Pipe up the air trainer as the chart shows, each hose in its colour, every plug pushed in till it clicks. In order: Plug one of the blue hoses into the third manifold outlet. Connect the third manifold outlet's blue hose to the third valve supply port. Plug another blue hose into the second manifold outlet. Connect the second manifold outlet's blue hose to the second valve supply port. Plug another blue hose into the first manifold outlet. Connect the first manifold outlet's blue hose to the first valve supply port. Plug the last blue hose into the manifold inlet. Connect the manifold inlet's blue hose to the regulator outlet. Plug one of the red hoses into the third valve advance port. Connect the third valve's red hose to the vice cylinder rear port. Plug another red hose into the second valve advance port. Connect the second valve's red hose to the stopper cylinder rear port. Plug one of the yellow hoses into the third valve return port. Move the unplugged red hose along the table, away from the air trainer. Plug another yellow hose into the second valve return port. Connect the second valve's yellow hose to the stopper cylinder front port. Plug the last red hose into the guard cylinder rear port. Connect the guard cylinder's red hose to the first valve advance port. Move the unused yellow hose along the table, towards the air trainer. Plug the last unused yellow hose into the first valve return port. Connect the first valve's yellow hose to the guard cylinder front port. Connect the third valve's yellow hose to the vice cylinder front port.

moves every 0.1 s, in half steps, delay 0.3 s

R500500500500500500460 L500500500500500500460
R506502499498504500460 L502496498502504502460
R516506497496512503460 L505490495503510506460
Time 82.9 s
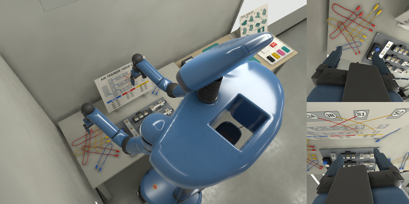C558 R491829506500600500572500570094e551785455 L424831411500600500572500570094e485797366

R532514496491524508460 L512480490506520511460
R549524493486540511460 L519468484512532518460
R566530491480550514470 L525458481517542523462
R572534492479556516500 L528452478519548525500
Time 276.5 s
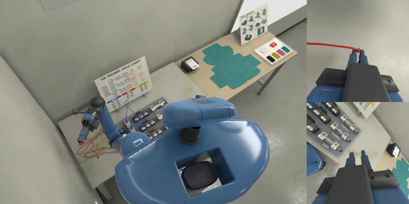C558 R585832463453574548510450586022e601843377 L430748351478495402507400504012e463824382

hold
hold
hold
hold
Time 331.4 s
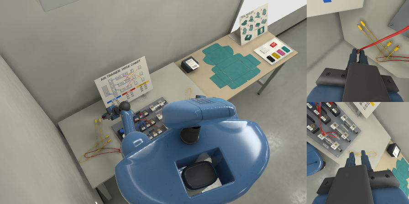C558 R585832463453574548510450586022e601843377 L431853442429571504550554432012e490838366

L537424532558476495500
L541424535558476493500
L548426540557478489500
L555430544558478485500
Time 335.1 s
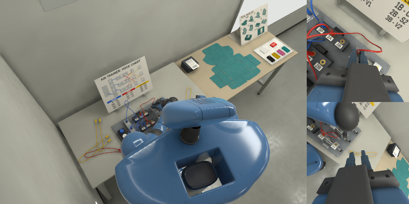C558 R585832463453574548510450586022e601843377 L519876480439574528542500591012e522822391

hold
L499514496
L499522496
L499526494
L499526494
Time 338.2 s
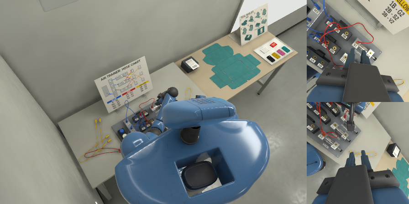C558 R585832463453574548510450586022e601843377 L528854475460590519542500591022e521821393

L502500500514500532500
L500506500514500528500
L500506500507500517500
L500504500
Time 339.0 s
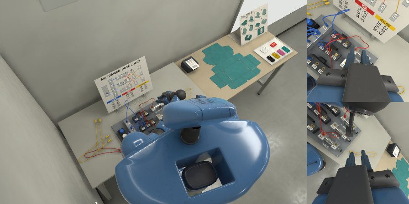C558 R585832463453574548510450586022e601843377 L528846475439574528542500591022e526821391

hold
R500494500 L500494498
R500482500e500482500 L500482500e502482498
R500466500e500464498 L500466500e502464500
R500458498e500456498 L500456500e502456500
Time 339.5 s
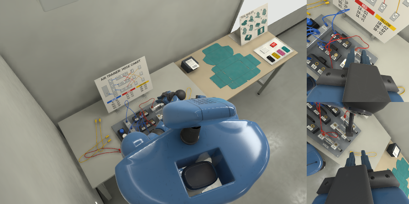C558 R585832463453574548510450586022e601843377 L528847475439574528542500591022e526821390

R500458498e500458500 L500458498e500460500
R500466500e499462496 L500466498e500464498
R500482500e499478496 L500482500e500478498
L500496500500500502500
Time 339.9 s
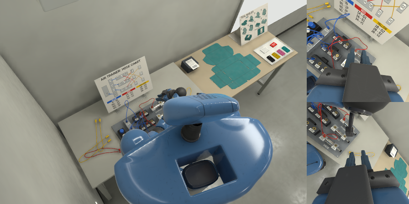C558 R585824463453574548510450586022e601837378 L528839475439574528542500591022e526814391

hold
hold
hold
L489492494506500491511
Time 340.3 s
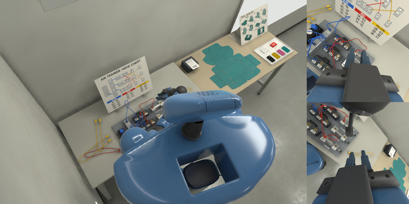C558 R585821463453574548510451586022e600831377 L528836475438573528542500591022e526809390

L475484485510498480500
L450476473516498468500
L432468462521498459500
L415468451520496457500
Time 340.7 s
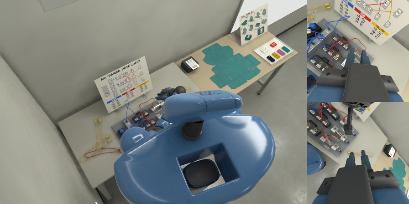C558 R585821463453574548510450586022e601832377 L526835474442575531542495591022e525811389

L406470447517496460500
L402478444513496463500
L402488444508496468500
L400498444503494471500
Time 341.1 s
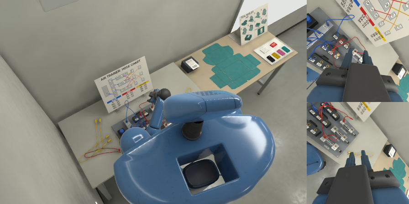C558 R585820463453574548510450586022e601832377 L510828466466584541535471589033e512821379

L400508444499492474500
L399520442497490474500
L401528440495488473500
L401538440492486471500
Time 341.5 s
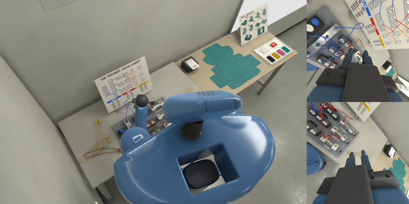C558 R585820463453574548510450586022e601832377 L488826453486588545523458588033e498827368

L401548440490484469500
L401560440487484466500
L403568439489482461500
L405580441489480455500
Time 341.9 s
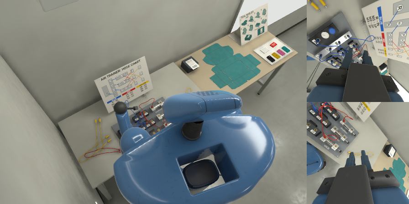C558 R585820463453574548510450586022e601832377 L466833440502591541505459591033e490829359

L407588442488478449500
L423592452488480449500
L441592460489484451500
L462590471487488454500
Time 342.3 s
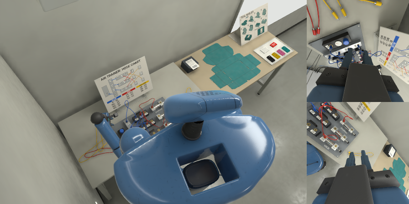C558 R585820463453574548510450586022e601832377 L445850427527590535480470593033e482829355

L482584483482492459500
L496576491482496469500
L499566494489498486500
L502554498
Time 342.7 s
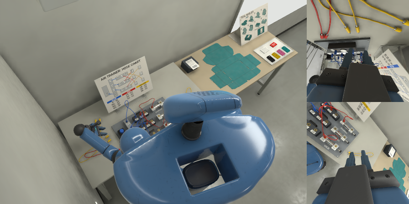C558 R585820463453574548510450586022e601832377 L433870419556577531462490592033e469825357

L502534500
L502516500500500502500
hold
hold
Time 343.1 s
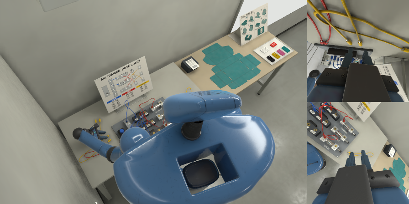C558 R585821463453574548510450586022e601832377 L433883418564572527460501592033e461821361

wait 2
L500500498
hold
L500500500
hold
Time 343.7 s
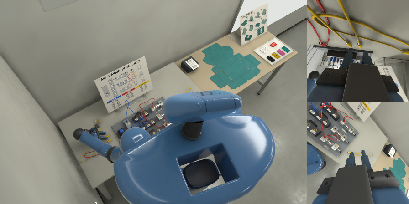C558 R585820463453574548510450586022e601832377 L433885418563573527460500592033e461821361

L500500502502496498491
L500502502505484493500
L503506504506476491500
L505506503506474489500
L503504504508472488500
L503504504508472488500
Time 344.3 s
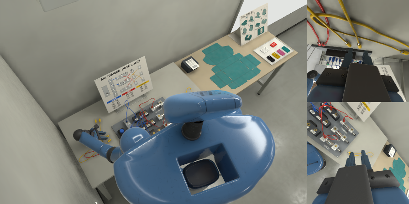C558 R585821463453574548510450586022e601832377 L433885418563571531455500590033e462822360

L501506504506478491500
L500510502503488495500
L500510502
L500510500
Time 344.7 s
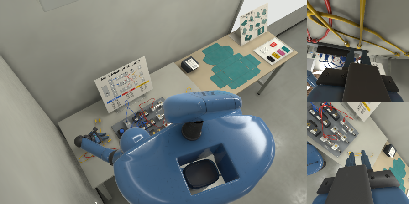C558 R585820463453574548510450586022e601832377 L434886419561563548438500578024e465824355

L500510500
L500512500
L500510500
hold
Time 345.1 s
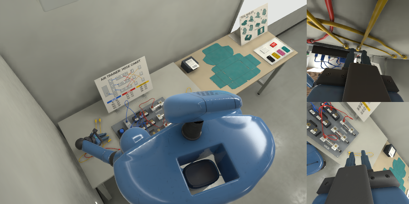C558 R585820463453574548510450586022e601832377 L434889420560561552434500575024e465824355

hold
L500500500500500500476
hold
hold
hold
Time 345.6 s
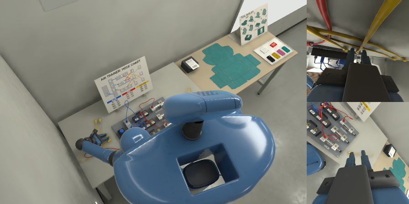C558 R585820463453574548510450586022e601832377 L434890420560561552434500575024e464824355

L502500498
hold
hold
hold
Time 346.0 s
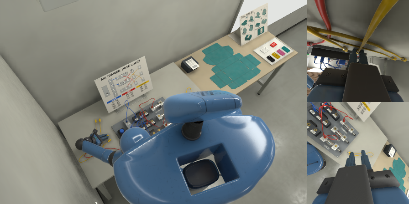C558 R585820463453574548510450586022e601832377 L434890420560561552434500575012e464824355

hold
hold
hold
hold
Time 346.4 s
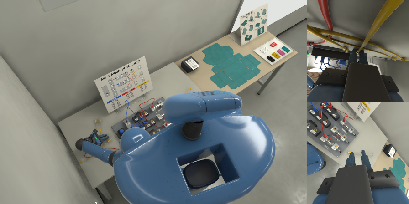C558 R585820463453574548510450586022e601832377 L434890420560561552434500575011e465824355

L500494500
L498486498
L495470495
L491456494502498502500
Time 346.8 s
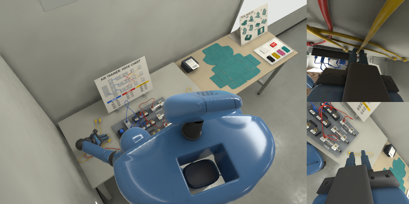C558 R585820463453574548510450586022e601832377 L434890420560561552434500575011e465824355

L486438490511492506500
L481424487520486510500
L478412482528480517500
L477406474533476524500
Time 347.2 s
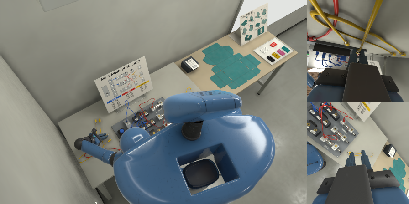C558 R585820463453574548510450586022e601832377 L433884419559561553433499575011e467825353

L476404468530476529500
L472406463524480530500
L474408458518482531500
L473408456515484534500
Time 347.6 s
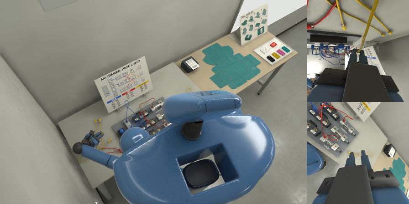C558 R585820463453574548510450586022e601832377 L428866414542556571425477562011e478829345

L475410456511484535500
L478412457508486531500
L481416463508488529500
L484420468510488529500
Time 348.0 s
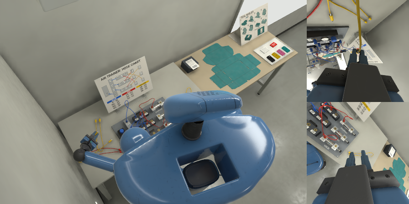C558 R585820463453574548510450586022e601832377 L422845405517552583426450546011e488831340

L486422472511490524500
L489424476512492522500
L492426481516492519500
L495426483521494514500
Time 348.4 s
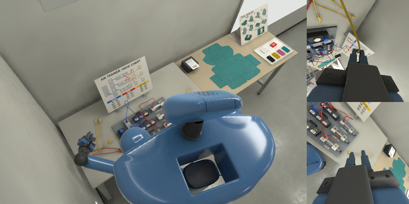C558 R585820463453574548510450586022e601832377 L418827397496549587436432535011e492832339

L495424485529496511500
L495422487534498510500
L497422486542498506500
L497420486545498503500
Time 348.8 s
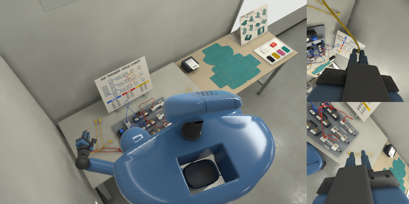C558 R585820463453574548510450586022e601832377 L416810392485537592445420523011e492832338

L500420488549500501500
L500420488551500498500
L499418486552500496500
L501418485550500496500
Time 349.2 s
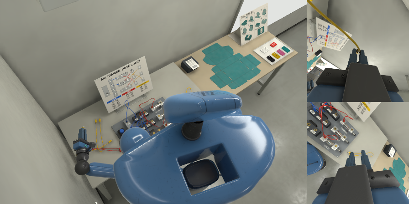C558 R585820463453574548510450586022e601832377 L415793389482507598449414497011e493832338

L502420487548502495500
L502422487548502495500
L501422485546504495500
L503422485542506494500
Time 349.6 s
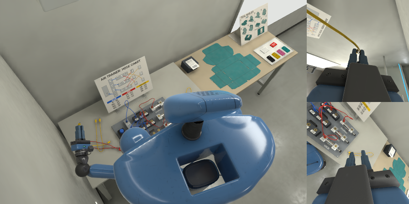C558 R585820463453574548510450586022e601832377 L415774386482471594447422466011e495832338

L503422483538506495500
L503422483536506497500
L503420485535508499500
L503420485531508502500
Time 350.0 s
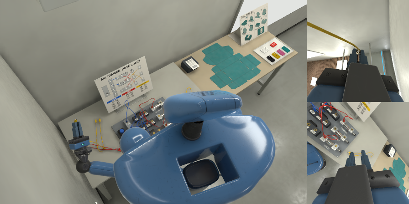C558 R585820463453574548510450586022e601832377 L416757383483442580442440444011e495832338

L505418485524508510500
L507418484517504515500
L506426487512502518500
L506440491505500517500
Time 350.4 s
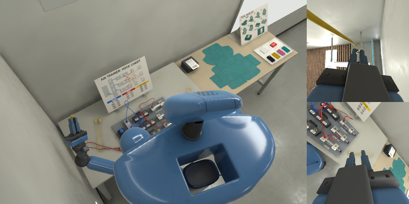C558 R585820463453574548510450586022e601832377 L417739379487424563438456435011e489831339

L503458493502498512500
L503474495501498506500
L502488498
hold
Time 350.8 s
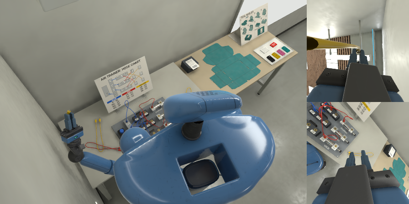C558 R585820463453574548510450586022e601832377 L418723377498417556442455432011e475829340

hold
hold
hold
hold
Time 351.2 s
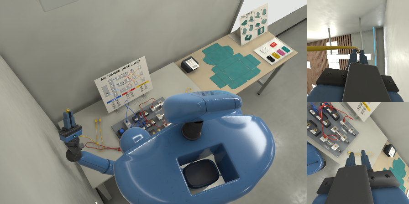C558 R585820463453574548510450586022e601832377 L418720376500417556444454431011e471828340

hold
hold
hold
hold
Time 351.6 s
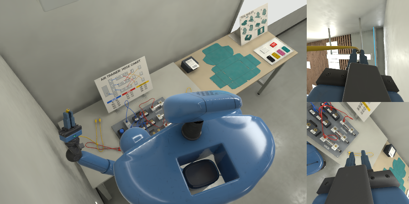C558 R585820463453574548510450586022e601832377 L418720376500417556444454431011e472828340

hold
hold
hold
hold
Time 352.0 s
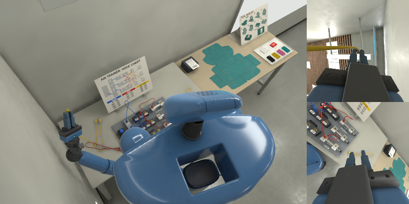C558 R585820463453574548510450586022e601832377 L418720376500417556444454431011e472828340

hold
hold
hold
hold
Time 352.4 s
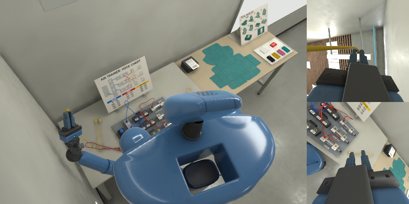C558 R585820463453574548510450586022e601832377 L418720376500417556444454431011e472828340

hold
hold
hold
hold
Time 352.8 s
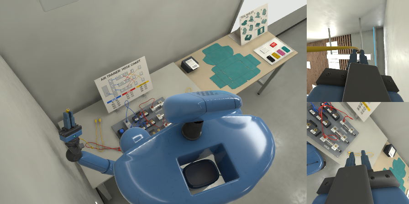C558 R585820463453574548510450586022e601832377 L418720376500417556444454431011e472828340

hold
hold
hold
hold
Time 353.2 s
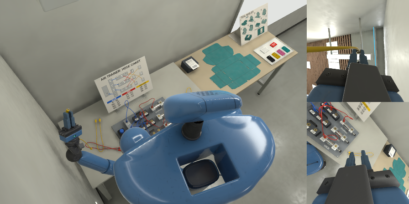C558 R585820463453574548510450586022e601832377 L418720376500417556444454431011e472828340

hold
hold
hold
hold
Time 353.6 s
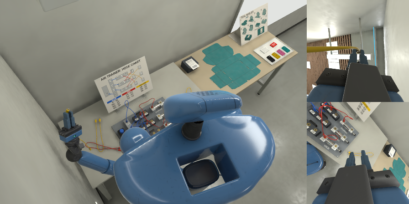C558 R585820463453574548510450586022e601832377 L418720376500417556444454431011e472828340

hold
hold
hold
hold
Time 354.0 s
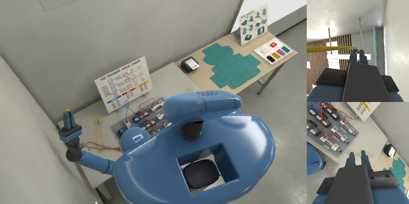C558 R585820463453574548510450586022e601832377 L418720376500417556444454431011e472828340

hold
hold
hold
hold
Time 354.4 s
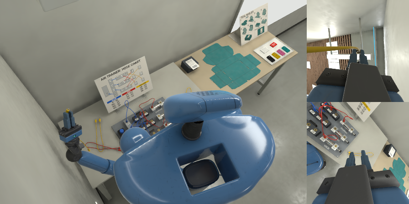C558 R585820463453574548510450586022e601832377 L418720376500417556444454431011e472828340

hold
hold
hold
hold
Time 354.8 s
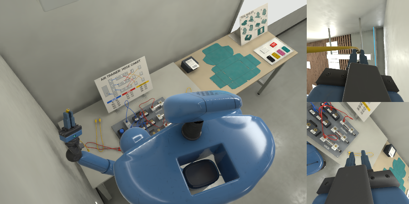C558 R585820463453574548510450586022e601832377 L418720376500417556444454431011e472828340

hold
hold
hold
hold
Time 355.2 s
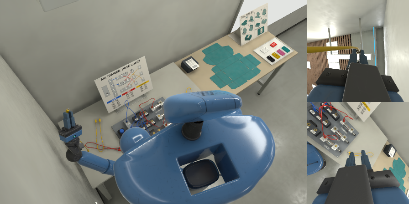C558 R585820463453574548510450586022e601832377 L418720376500417556444454431011e472828340

hold
hold
hold
hold
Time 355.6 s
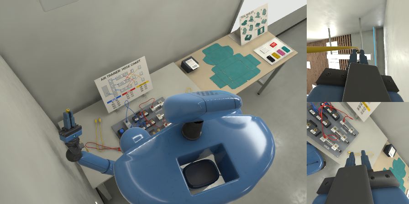C558 R585820463453574548510450586022e601832377 L418720376500417556444454431011e472828340

hold
hold
hold
hold
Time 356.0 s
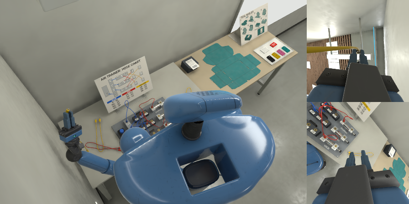C558 R585820463453574548510450586022e601832377 L418720376500417556444454431011e472828340

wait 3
L505498503
L507496507
L513492514
L520490521
